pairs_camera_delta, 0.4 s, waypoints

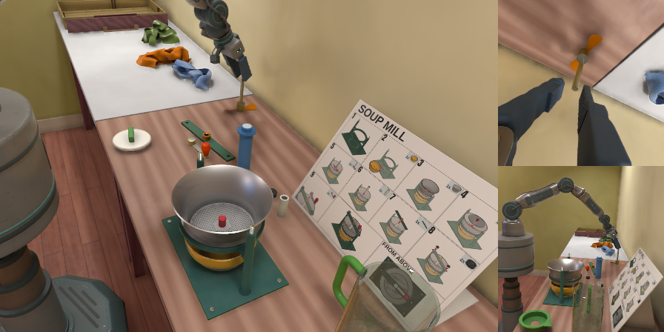R -34 -319 1239, 30 51 80, -67 -49 56, 30. Camera 1413, 8 -80 -60

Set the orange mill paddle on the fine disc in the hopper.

position x=+9 y=+31 z=+27 rotation rx=+0.0 ry=+0.0 rz=+0.0
